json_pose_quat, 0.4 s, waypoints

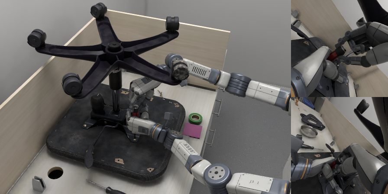R 648 -93 224, 21 23 -95, 64 70 32, 10, tips 12 29 124, 17 64 125, 7 44 69, -10 42 61, -21 40 55. L 683 -143 178, 57 -82 1, -82 -57 -1, 28, tips 15 6 124, 19 -38 71, 6 -36 70, -9 -32 71, -19 -33 66. Camera 344 779 1033, 23 -74 -63, -95 -32 3
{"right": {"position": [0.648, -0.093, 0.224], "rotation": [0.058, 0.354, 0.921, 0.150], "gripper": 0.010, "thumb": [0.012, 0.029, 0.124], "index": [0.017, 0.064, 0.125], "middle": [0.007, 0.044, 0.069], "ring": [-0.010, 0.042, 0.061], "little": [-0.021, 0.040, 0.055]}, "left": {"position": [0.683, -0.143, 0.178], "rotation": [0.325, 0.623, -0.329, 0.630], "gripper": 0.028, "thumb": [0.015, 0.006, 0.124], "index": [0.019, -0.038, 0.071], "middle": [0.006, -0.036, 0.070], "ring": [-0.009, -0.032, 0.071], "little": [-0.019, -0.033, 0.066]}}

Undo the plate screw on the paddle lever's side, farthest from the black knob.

{"right": {"position": [0.648, -0.094, 0.222], "rotation": [0.059, 0.354, 0.921, 0.149], "gripper": 0.000, "thumb": [0.011, 0.048, 0.120], "index": [0.022, 0.046, 0.120], "middle": [0.007, 0.044, 0.068], "ring": [-0.010, 0.042, 0.062], "little": [-0.021, 0.040, 0.056]}, "left": {"position": [0.684, -0.143, 0.178], "rotation": [0.325, 0.624, -0.328, 0.631], "gripper": 0.027, "index": [0.020, -0.035, 0.069], "ring": [-0.010, -0.033, 0.071], "little": [-0.018, -0.033, 0.066]}}
